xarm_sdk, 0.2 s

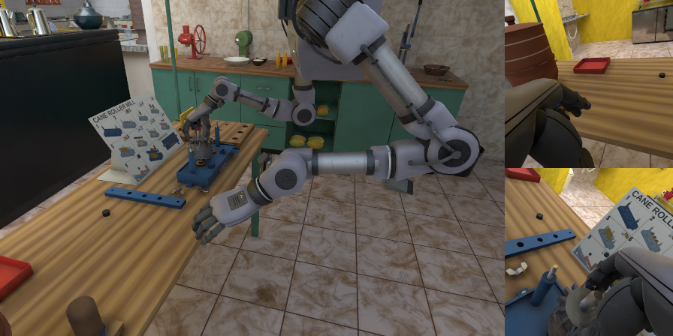R 404 -253 164, -1 8 -100, 99 15 0, 48, tips 14 15 124, 23 78 126, 5 78 125, -12 43 56, -28 40 51. L 258 280 175, 25 -35 -90, -91 -39 -10, 96, tips 15 12 123, 26 -105 124, 5 -106 125, -16 -106 122, -40 -102 103. Base. Camera 175 870 645, 1 -88 -48, -100 -2 1
right.set_servo_cartesian([404.1, -252.7, 163.6, 179.9, -4.6, 98.7])
right.set_gripper_position(424)
right.move_thumb(14.2, 15.4, 124.5)
right.move_index(23.3, 78.4, 125.5)
right.move_middle(5.0, 78.1, 125.4)
right.move_ring(-11.8, 43.0, 56.0)
right.move_little(-27.8, 40.4, 50.9)
left.set_servo_cartesian([258.2, 279.9, 174.8, -173.5, -25.0, -69.6])
left.set_gripper_position(850)
left.move_thumb(15.0, 12.0, 123.1)
left.move_index(25.9, -105.5, 124.4)
left.move_middle(5.0, -106.2, 125.3)
left.move_ring(-16.1, -106.3, 121.7)
left.move_little(-39.7, -102.0, 103.2)
base.move(0.0, 0.0, 0.0)

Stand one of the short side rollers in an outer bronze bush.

right.set_servo_cartesian([404.6, -256.9, 162.6, 179.6, -5.2, 99.2])
right.set_gripper_position(294)
right.move_thumb(18.3, 49.8, 115.3)
right.move_index(21.8, 63.0, 122.3)
right.move_middle(5.0, 59.9, 119.7)
right.move_ring(-11.7, 43.1, 56.0)
right.move_little(-27.6, 40.5, 50.9)
left.set_servo_cartesian([258.8, 279.3, 174.8, -173.4, -25.0, -69.6])
base.move(0.1, -0.1, 0.0)
